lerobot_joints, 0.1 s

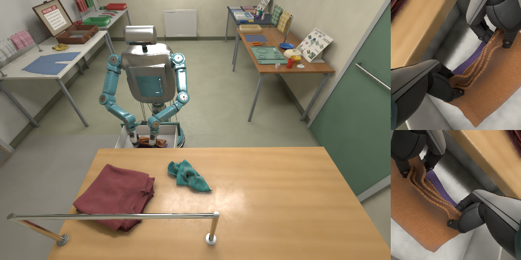R joints 52 19 -65 80 35 -79 55, 491 -98 717, -40 2 -92, 91 -4 -40, 6, tips 16 33 124, 20 54 125, 4 54 124. L joints 60 10 -72 64 45 -71 36, 516 48 718, -39 11 -91, -87 27 41, 6, tips 16 -36 124, 21 -57 125, 4 -58 124. Torso joints 279. Base. Camera 1415 349 1793, -70 1 -72, 2 100 -1
{"right_j1.pos": 51.8, "right_j2.pos": 19.3, "right_j3.pos": -64.8, "right_j4.pos": 79.6, "right_j5.pos": 35.4, "right_j6.pos": -79.3, "right_j7.pos": 55.5, "right_grip.pos": 6, "right_thumb_x.pos": 15.8, "right_thumb_y.pos": 33.1, "right_thumb_z.pos": 124.4, "right_index_x.pos": 20.5, "right_index_y.pos": 54.3, "right_index_z.pos": 124.8, "right_middle_x.pos": 3.6, "right_middle_y.pos": 54.2, "right_middle_z.pos": 124.3, "left_j1.pos": 60.2, "left_j2.pos": 10.0, "left_j3.pos": -72.4, "left_j4.pos": 64.1, "left_j5.pos": 44.7, "left_j6.pos": -70.5, "left_j7.pos": 35.8, "left_grip.pos": 6, "left_thumb_x.pos": 16.3, "left_thumb_y.pos": -36.1, "left_thumb_z.pos": 124.1, "left_index_x.pos": 20.6, "left_index_y.pos": -56.8, "left_index_z.pos": 125.1, "left_middle_x.pos": 3.8, "left_middle_y.pos": -57.7, "left_middle_z.pos": 124.2, "t1.pos": 279.0, "forward.pos": 0.0, "left.pos": 0.0, "turn_left.pos": 0.0}

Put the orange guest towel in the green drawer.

{"right_j1.pos": 52.4, "right_j2.pos": 17.3, "right_j3.pos": -64.6, "right_j4.pos": 73.4, "right_j5.pos": 36.7, "right_j6.pos": -77.0, "right_j7.pos": 52.5, "right_grip.pos": 0, "right_thumb_x.pos": 17.6, "right_thumb_y.pos": 54.9, "right_thumb_z.pos": 116.1, "right_index_x.pos": 19.7, "right_index_y.pos": 42.3, "right_index_z.pos": 119.7, "right_middle_x.pos": 4.4, "right_middle_y.pos": 48.9, "right_middle_z.pos": 122.2, "left_j1.pos": 60.5, "left_j2.pos": 6.6, "left_j3.pos": -72.2, "left_j4.pos": 56.1, "left_j5.pos": 45.6, "left_j6.pos": -68.1, "left_j7.pos": 32.1, "left_grip.pos": 0, "left_thumb_x.pos": 17.8, "left_thumb_y.pos": -56.3, "left_thumb_z.pos": 116.0, "left_index_x.pos": 20.6, "left_index_y.pos": -45.2, "left_index_z.pos": 120.3, "left_middle_x.pos": 4.4, "left_middle_y.pos": -52.9, "left_middle_z.pos": 122.2, "t1.pos": 279.0, "forward.pos": 0.0, "left.pos": 0.0, "turn_left.pos": 0.0}
